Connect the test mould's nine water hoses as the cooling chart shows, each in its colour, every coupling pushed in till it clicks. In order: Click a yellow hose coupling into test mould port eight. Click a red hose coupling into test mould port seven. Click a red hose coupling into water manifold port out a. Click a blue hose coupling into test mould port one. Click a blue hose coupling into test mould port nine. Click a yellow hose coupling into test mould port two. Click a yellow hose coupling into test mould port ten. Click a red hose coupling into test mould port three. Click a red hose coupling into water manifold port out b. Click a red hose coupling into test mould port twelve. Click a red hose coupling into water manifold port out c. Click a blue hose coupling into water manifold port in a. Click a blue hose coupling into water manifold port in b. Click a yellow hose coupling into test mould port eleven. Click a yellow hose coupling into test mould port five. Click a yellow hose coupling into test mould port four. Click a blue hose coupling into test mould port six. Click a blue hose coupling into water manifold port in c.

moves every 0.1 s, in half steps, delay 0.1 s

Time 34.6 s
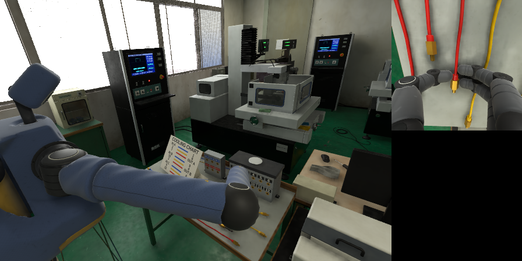C524 R544735440500600500567500574011t500480658i515510660m485516660e523600345

Ri500495500
Ri500495500
Rt500502500i500499500
Rt500507497i500496497m500495498
Rt500513494i500493495m500491496
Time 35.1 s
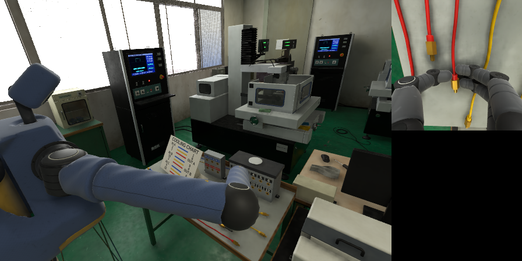C524 R544735440500600500567500574009t500480659i515506660m485516660e523600345

R498496499t500516492i500489493m500488494
R498486499
R497472501m500488494
R497450501500496500500i500488494
R495430504500490500500t500513493e500474496
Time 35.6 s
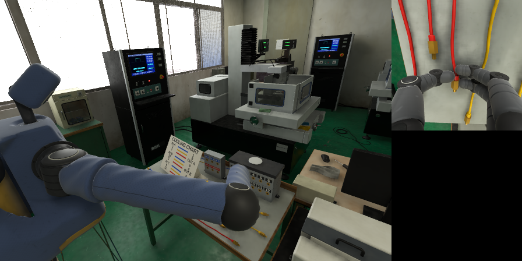C524 R544732439500600500567500574003t500485657i515506660m485514659e523599345

R495408516498474499500m500489495e502466504
R496402535497456501500i500488493m500489495e510464527
R491420565496442500500t500514492
R490444587496434500500m500488495
R489468600494430499500i500487492
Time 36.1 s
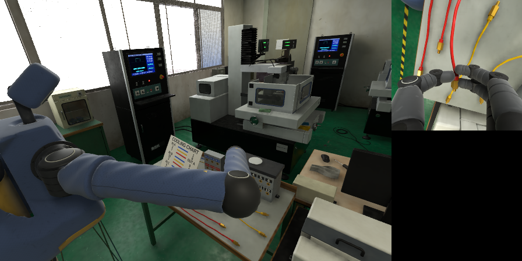C524 R544713446501600499543500590002t500485658i515505660m485513659e524591348

R489486600494430499500e518476614
R488496598495430497500m500488494
R487494595497430498500e508468607
R486496594497432498500e504476603
R487494599498432496500e499484602
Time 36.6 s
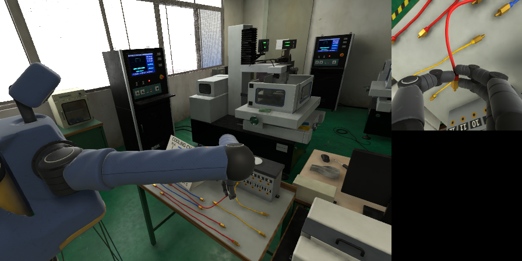C524 R541709474504600496474505596001t500485658i515505660m485513660e528585375

R487500604499434495500t500514492e496496600
R490502610500438496500e491496604
R498514608500450496500
R509530598499464497500
R520542575501480498500
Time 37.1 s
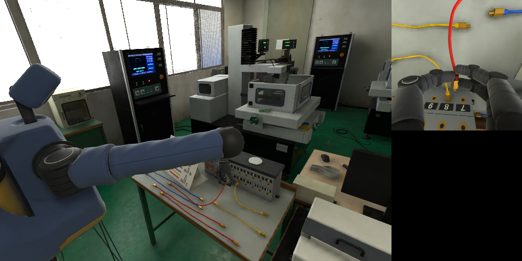C524 R540712502509600497429508570001t500485658i515505660m485513660e526582403

R527550551
R526538530
R517522517
R509506508
hold
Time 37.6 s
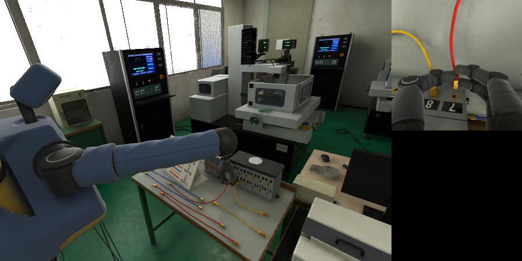C524 R546721514509600498425508565001t500485658i515505660m485513660e523589418

Rt500513493i500488493m500489494
R496498500t500509495i500491495m500492496
hold
Rt500507497i500493496m500494497
hold
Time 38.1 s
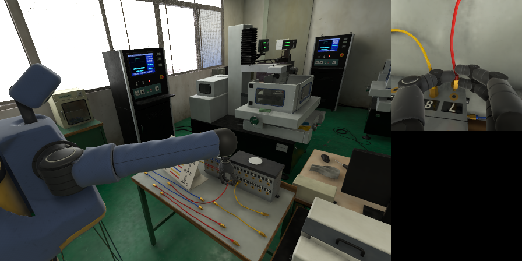C524 R546722514509600498425508565002t500485658i515505661m485513660e523589418

hold
hold
Rt500508496i500492496m500493497
Rt500508495i500492495
Rt500509495i500491495m500492496
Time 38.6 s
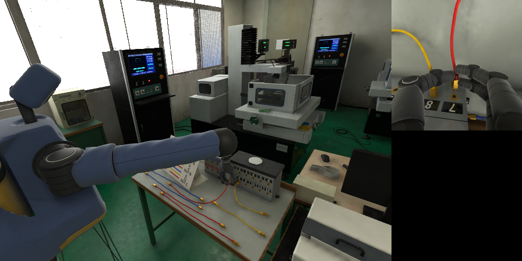C524 R546722514509600498425508566002t500485659i515505661m485513661e523589418

hold
hold
hold
Rt500509495
hold
hold
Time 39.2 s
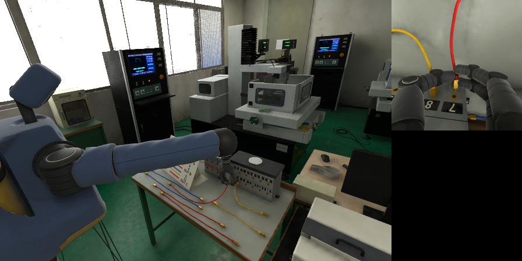C524 R546722514509600498425508566001t500485659i515505661m485513661e523589418

hold
hold
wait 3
R501494503501498498500
R504490505502496497500
R506492506502494497500
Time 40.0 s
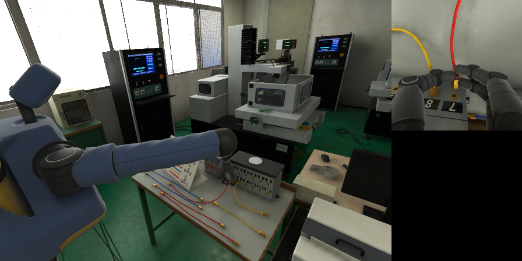C524 R547721514510600499424508565001t500485659i515505661m485513661e523589418

R504496505504496498500
R504498505e500500507
R504496505e497498512
R502494508e498504515
R501498505
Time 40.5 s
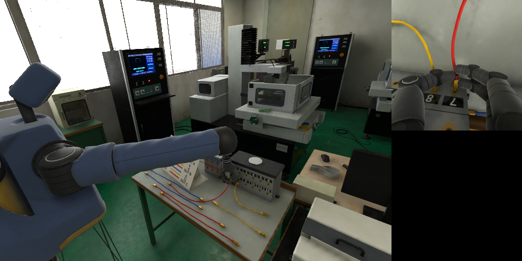C524 R549721516511599501423508563001t500485659i515505661m485513661e523588418

R503496507
R505496508i500491494
R504496509
R504496509t500510495i500490494m500491495
R505494510t500512493i500489493m500489494
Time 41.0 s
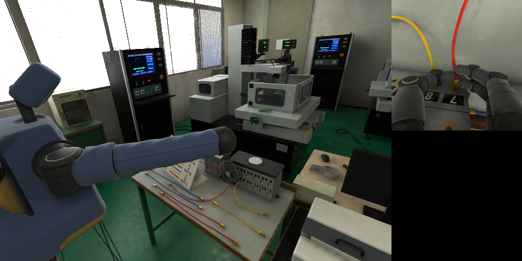C524 R550721517511599501423508563002t500485659i515505661m485513661e523589420

R509494512t500513492i500488492
R509496512t500514492i500487492m500487493
R510494515t500515491i500487491
R510494518
R510496518
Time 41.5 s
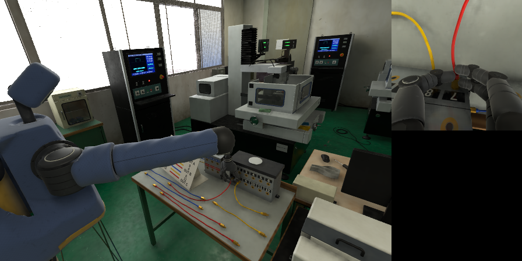C524 R552721519511599501423508563001t500486658i515505661m485514661e522589422

R512494519
R515494521
R497496501
hold
hold
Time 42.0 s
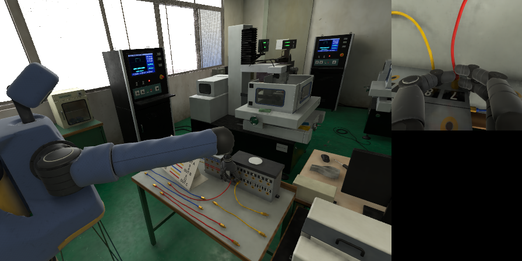C524 R552721519512599501423508564001t500486658i515505661m485513661e522590422

hold
hold
hold
R496494502500498500500
R494494499
hold
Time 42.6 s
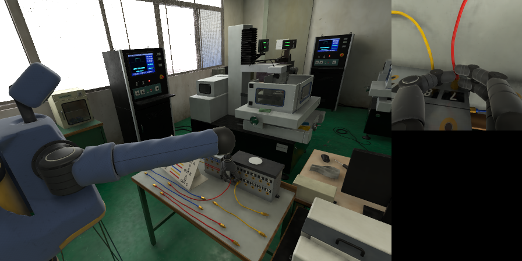C524 R552721519511599501423508563001t500486658i515505661m485513661e522589422

hold
R494494499
hold
hold
R497496498
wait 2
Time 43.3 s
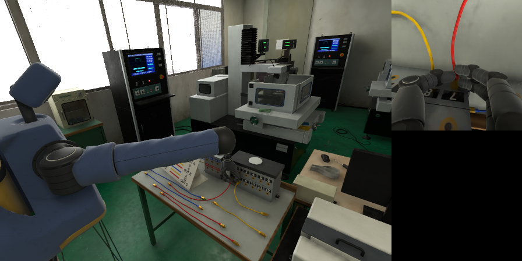C524 R552721519511599501423508563001t500486659i515505661m485513661e522589422

hold
Rt500513492i500488492m500488493
Rt500506496i500498496m500495496
Rt500495500i500512498m500505498
Rt500490500i500517499m500510499
Rt500489501i500517500m500510500
R497496501i500511501
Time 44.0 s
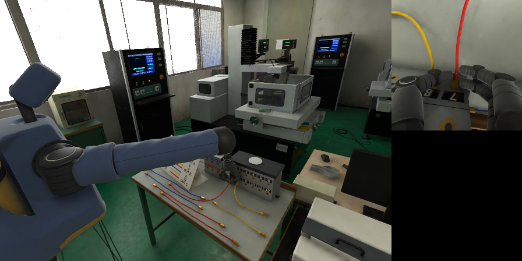C524 R551721519511599501423508563016t500479658i515517660m485519659e522589421

Rt500498500i500504500m500503500
hold
R493496496i500499500
R485496486t500501500m500499500
R476492474
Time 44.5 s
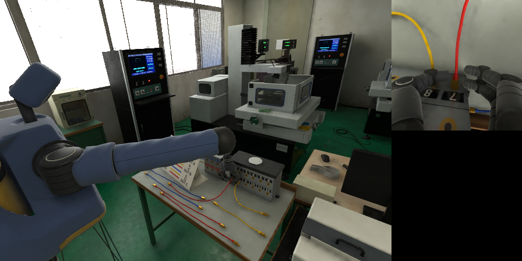C524 R551721519511599501423508563026t500475659i515524660m485523660e522589421

R466484463
R455470454
R441456446500496500500
R425452446499490502500e511470443
R408466454498482503500e507476457
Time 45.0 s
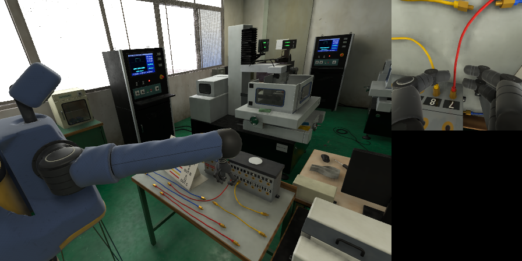C524 R540714507512599502421508561024t500476659i515523660m485523660e525586409

R395484461498474503500e504490470
R391498465498468503500e504500474
R389504468497464505500e502502485
R389506468497462505500e502506489
R386506471497458505500e501506494
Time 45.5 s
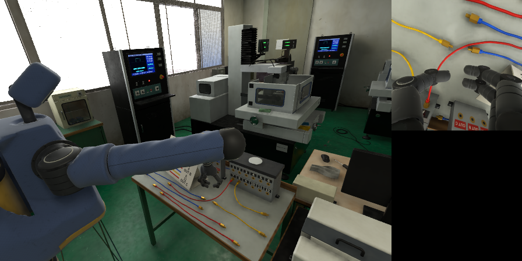C524 R513712497509600504408507538024t500476659i515523660m485523660e527581400

R386504476497456505500e500506504
R386504488497454505500e496504526
R386506506497452505500e494504545
R389506526497452505500e488502570
R395508542495454504500
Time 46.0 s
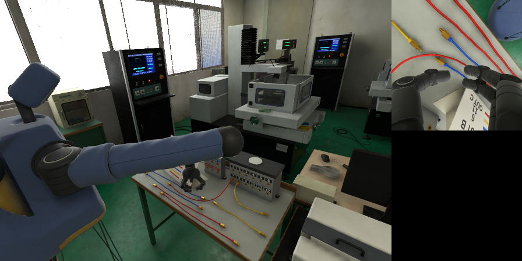C524 R484714495504600504400505498024t500476659i515523660m485523660e526582404

R404504559496454502500
R409506569496456502500
R414504574498458503500e464506602
R414504577498460503500e461504605
R415502575497464501500e454506603
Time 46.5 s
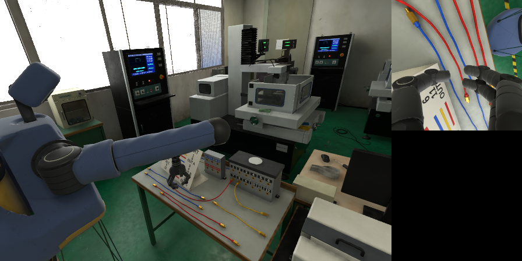C524 R460717511501600502409502458024t500476659i515523660m485523660e519583431

R416500578499468502500e450506603
R417514572497472501500e448518595
R427514571500480500500e449518586
R438530554500488500500e457530568
R462526533502494501500
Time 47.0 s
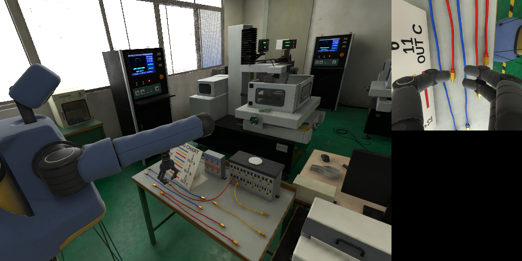C524 R439720530500600499422500437024t500476659i515523660m485523660e505585458

R481526512
R495514501
hold
hold
hold
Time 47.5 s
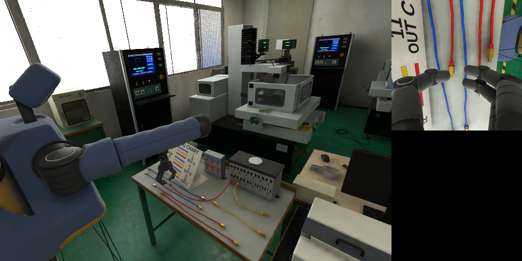C524 R436725533500600500423500436024t500476659i515523660m485523660e501589464

hold
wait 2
R508506498
R518518497
R521532496
R516538496
